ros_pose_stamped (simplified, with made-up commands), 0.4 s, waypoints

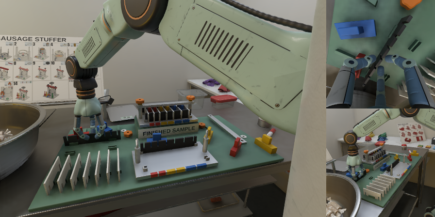R 549 302 910, 1 0 -100, -99 13 -1, 24, tips 0 -20 146, 17 11 146, -17 10 146. Base. Camera -62 267 1225, 86 -36 -35, -38 -92 2
pose: {position: {x: 0.5489, y: 0.3023, z: 0.9102}, orientation: {x: -0.661, y: 0.750, z: -0.002, w: 0.002}}
gripper: {position: 0.0244}
thumb: {thumb_x: 0.0000, thumb_y: -0.0205, thumb_z: 0.1465}
index: {index_x: 0.0170, index_y: 0.0105, index_z: 0.1462}
middle: {middle_x: -0.0172, middle_y: 0.0104, middle_z: 0.1464}
base: {forward: 0.0000, left: 0.0000, turn_left: 0.000}

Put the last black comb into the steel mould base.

pose: {position: {x: 0.5494, y: 0.3022, z: 0.9099}, orientation: {x: -0.661, y: 0.750, z: -0.002, w: 0.003}}
gripper: {position: 0.0152}
thumb: {thumb_x: 0.0000, thumb_y: -0.0155, thumb_z: 0.1465}
index: {index_x: 0.0141, index_y: 0.0075, index_z: 0.1462}
middle: {middle_x: -0.0132, middle_y: 0.0074, middle_z: 0.1464}
base: {forward: -0.0001, left: -0.0002, turn_left: 0.000}
